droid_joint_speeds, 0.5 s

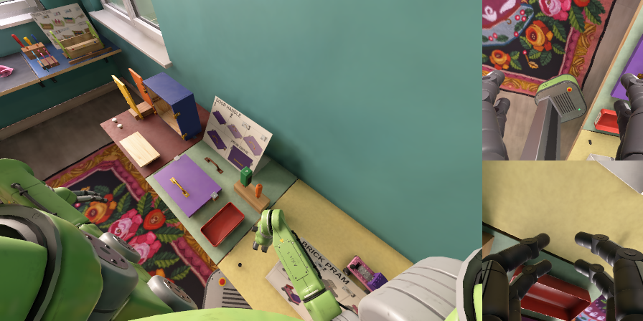R joints -28 -36 36 86 154 99 7, 295 -62 93, 2 9 -100, -99 16 0, 27, tips 18 -22 146, 18 22 147, -18 22 146, -18 -22 146. L joints 62 -23 86 47 56 -143 148, 269 551 328, 0 0 -100, 90 -44 0, 126, tips 18 74 147, 18 -74 147, -18 -74 147, -18 74 147. Torso joints 835. Base. Camera 102 7 955, 56 4 -82, 8 -100 0

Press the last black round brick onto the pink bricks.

[-0.91, 0.16, -0.08, -0.10, -0.15, 0.06, 0.92, 0.78, 0.000, 0.000, 0.000, 0.000, 0.000, 0.000, 0.000, 0.000, 0.000, 0.000, 0.000, 0.000, 0.00, 0.00, 0.00, 0.00, 0.00, 0.00, 0.00, 0.00, 0.000, 0.000, 0.000, 0.000, 0.000, 0.000, 0.000, 0.000, 0.000, 0.000, 0.000, 0.000, 0.000, 0.000, 0.000, 0.000]
